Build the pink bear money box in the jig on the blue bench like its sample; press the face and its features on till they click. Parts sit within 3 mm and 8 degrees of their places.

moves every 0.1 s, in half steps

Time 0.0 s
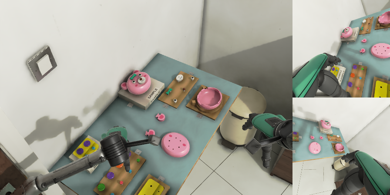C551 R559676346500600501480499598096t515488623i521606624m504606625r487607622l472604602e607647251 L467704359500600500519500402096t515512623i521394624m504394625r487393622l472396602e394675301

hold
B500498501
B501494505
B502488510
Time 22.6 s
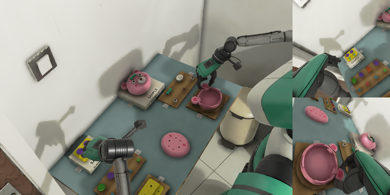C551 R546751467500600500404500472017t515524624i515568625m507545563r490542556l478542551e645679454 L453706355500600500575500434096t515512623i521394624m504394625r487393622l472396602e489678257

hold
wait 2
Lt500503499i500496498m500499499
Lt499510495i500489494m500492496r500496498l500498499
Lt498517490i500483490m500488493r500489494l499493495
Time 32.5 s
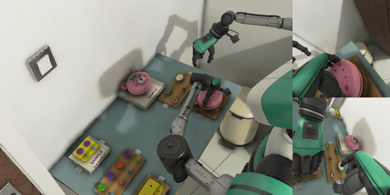C551 R543729482500600500404500471032t515514624i515579626m506543574r490540566l479539559e641676456 L551749450499600504444503417096t515519620i521392623m504391624r487397622l473399604e506697351

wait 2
Rt500498500i500502500 L500500498t500494501i499507502m500504500r501502500
L500502498t500498501i500502501m500501501r500501500l500499500
Lt500501500i500499500m500499500r500499500
L500500500t500501499i500499499m500499499r500499500
Lt500501499i500498499m500498499r500498500l500498499
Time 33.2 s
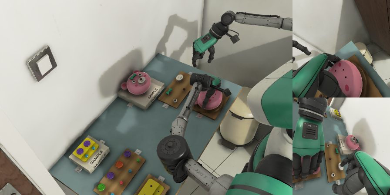C551 R543729482500600500404500471035t515512624i515581626m506543574r490540566l479539559e641676456 L551749450499600504444503417096t515521619i521391623m504390624r487396622l472398604e506698351

Lt500502498i500498498m500497498r500497500l500498499
Lt500504497i500493495m500493495r500492497l500494496
Lt498508495i500489492m500489492r500487492l500486489
L500496500t500506496l500487490
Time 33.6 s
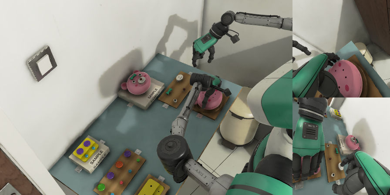C551 R543729482500600500404500471035t515512624i515581626m506543574r490540566l479539559e641676456 L551749450499600504444503417096t515525616i521384618m504383619r487388619l473393600e506698351

L498490500r500490493
L496466498r500494496l499495496e490478499
L489442489500498500500l499497497
L464430466498496500500e455462471
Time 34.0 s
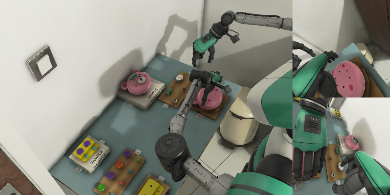C551 R543729482500600500404500471035t515512624i515581626m506543574r490540566l479539559e641676456 L550742449499600504444503417096t515528614i521379614m504377615r487378612l472383592e503694350

L436430442e438460447
L420432428498496500500e434464430
R498498496500498500500 L416432424498496498500e438470423
R503506476500490500500 L416434422496496498500
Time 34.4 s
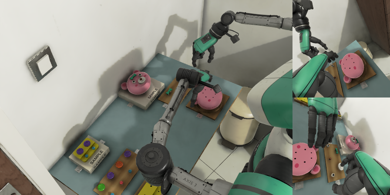C551 R543729482500600500404500470035t515512624i515581626m506543574r490540566l479539559e640676456 L535728435500600503447503415096t515528614i521379614m504377615r487378611l472383592e490686336

R503510454498478502500 L416432424496496500500
R504516432498466504500 L418434426496496500500
R506522412498456504500 L422436427496496500500
R508524398496450504500 L431446436496496500500e479476437
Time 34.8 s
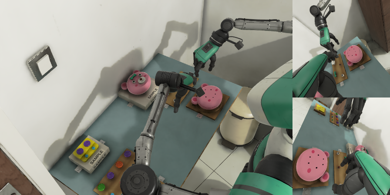C551 R544732471498600499412498453035t515512624i515581626m506543574r490540566l479539559e642677456 L519715421500600502449502414096t515528614i521379614m504377615r487378611l472383592e481682319

R506524396496448504500 L443456449e486478450
R505522406496454504500e487496507 L460470465496498500500
R505520422496462504500 L476482479
R504512446496472504500 L489490491
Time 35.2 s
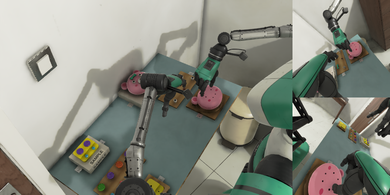C551 R545737449497600496434495425035t515512624i515581626m506543574r490540566l479539559e640677457 L509707411500600500451500413096t515528614i521379614m504377615r487378611l472383592e479679311

R504510464498482502500
R502504482498492502500
hold
R500498500500500500500
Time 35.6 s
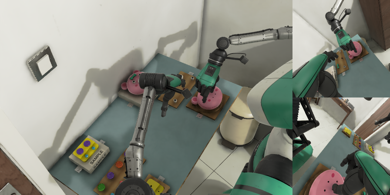C551 R545739443495600494443493418035t515512624i515581626m506543574r490540566l479539559e639677457 L508706411500600500451500413096t515528614i521379614m504377615r487378611l472383592e479679311

hold
hold
R496508500
R494518501
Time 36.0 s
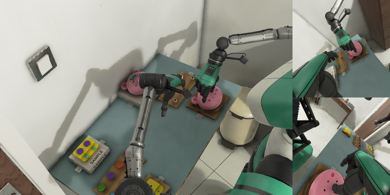C551 R545739443496600494443493418035t515512624i515581626m506543574r490540566l479539559e638677457 L508706411500600500451500413096t515528614i521379614m504377615r487378611l472383592e479679311

R494520501
R498518502
R500516502
R502516502
